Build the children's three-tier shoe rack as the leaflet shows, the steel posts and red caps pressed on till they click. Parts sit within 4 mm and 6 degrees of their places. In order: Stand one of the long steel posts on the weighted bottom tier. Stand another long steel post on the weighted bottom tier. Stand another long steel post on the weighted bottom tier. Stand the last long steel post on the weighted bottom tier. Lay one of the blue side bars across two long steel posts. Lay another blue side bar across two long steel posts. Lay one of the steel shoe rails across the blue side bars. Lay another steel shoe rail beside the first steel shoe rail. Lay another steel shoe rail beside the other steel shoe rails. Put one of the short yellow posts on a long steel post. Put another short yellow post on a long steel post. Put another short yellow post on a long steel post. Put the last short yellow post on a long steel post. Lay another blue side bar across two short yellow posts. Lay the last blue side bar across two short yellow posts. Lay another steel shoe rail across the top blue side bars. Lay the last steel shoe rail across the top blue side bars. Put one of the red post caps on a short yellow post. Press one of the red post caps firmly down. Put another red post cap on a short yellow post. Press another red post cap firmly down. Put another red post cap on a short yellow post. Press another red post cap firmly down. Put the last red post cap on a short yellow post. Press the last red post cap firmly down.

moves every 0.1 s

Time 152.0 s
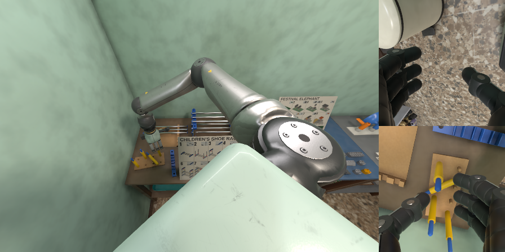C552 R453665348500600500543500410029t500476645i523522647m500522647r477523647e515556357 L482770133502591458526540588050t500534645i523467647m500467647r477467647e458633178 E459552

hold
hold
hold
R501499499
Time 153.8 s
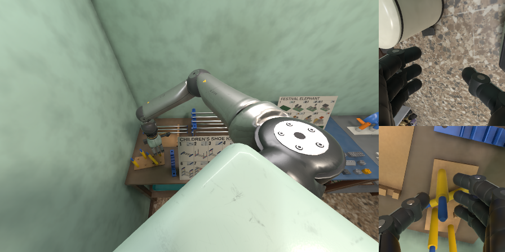C552 R453679349500600500543500410029t500476645i523522647m500522647r477523647e513565354 L482770133502591458526540588050t500534645i523467647m500467647r477467647e457633178 E459552

R501504499
hold
hold
Rt500508500i500491500m500491500r500491500
Ri500487499m500482494r500488499
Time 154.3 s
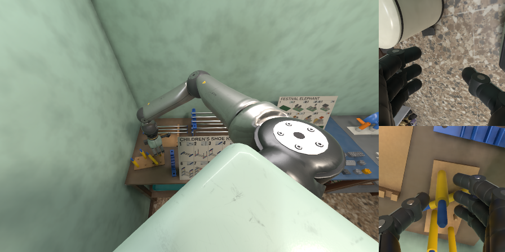C552 R453680349500600500544500410027t500477645i523521647m500521647r477521647e513565354 L482770133502591458526540588050t500534645i523467647m500467647r477467647e457633178 E459552

Ri500487498m500482494r500488499
Ri500488497m500483492r500488497
Rt500506499m500483492
Rt500509498m500483492
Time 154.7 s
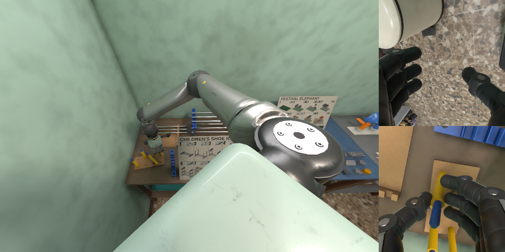C552 R453680349500600500543500410012t500480646i523506645m500509644r477507645e513565354 L482770133502591458526540588050t500534645i523467647m500467647r477467647e457633178 E459552

Rt500513496m500483491
Rt500517494r500499500
Rt500520492
Rt500522491
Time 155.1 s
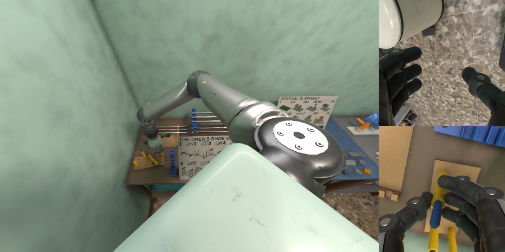C552 R453680349500600500543500410011t500482646i523505644m500510644r477505644e513565354 L482770133502591458526540588050t500534645i523467647m500467647r477467647e457633178 E459552

hold
hold
R501491500
R501481500
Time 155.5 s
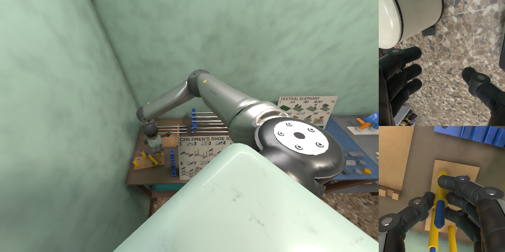C552 R453678349500600500543500410011t500484645i523504644m500512644r477505644e513565354 L482770133502591458526540588050t500534645i523467647m500467647r477467647e457633178 E459552

R500474499
R501469499e505480505
R501461500e506475505 Le499500500
R502455501e509473505
